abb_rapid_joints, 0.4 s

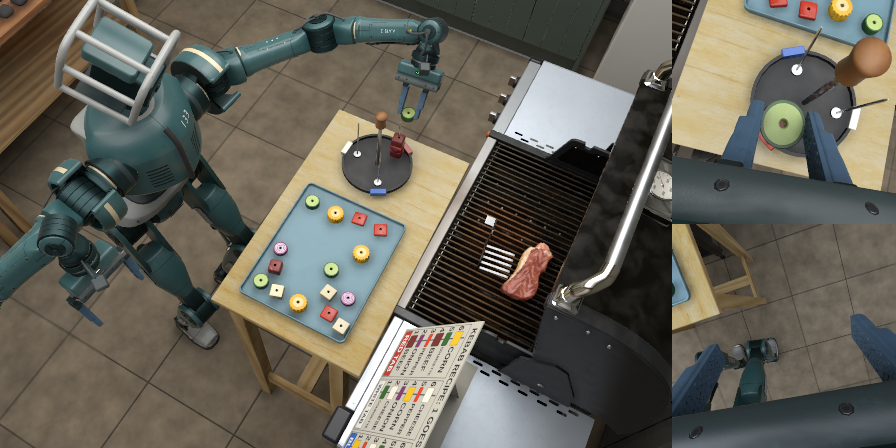R joints 156 82 -105 121 -66 114 -137, 303 -361 285, 29 -1 -96, 0 -100 1, 110. L joints 100 59 -79 47 -63 106 -82, 521 448 195, 10 -57 -82, -99 -17 0, 35. Torso joints 413. Base. Camera 943 -515 1453, -27 40 -87, 83 56 0
T_ROB_R: MoveAbsJ [155.8,81.8,-105.5,121.2,-66.4,114.3,-136.8], vmax, fine, tool0;
T_ROB_R: g_MoveTo 110.0;
T_ROB_L: MoveAbsJ [99.8,58.6,-78.8,46.9,-63.2,106.1,-82.0], vmax, fine, tool0;
T_ROB_L: g_MoveTo 34.8;
Set_torso [413.1];
Set_base [0.0,0.0,0.0];

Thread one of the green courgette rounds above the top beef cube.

T_ROB_L: MoveAbsJ [99.1,61.9,-78.6,46.8,-63.7,107.7,-85.3], vmax, fine, tool0;
T_ROB_L: g_MoveTo 29.7;
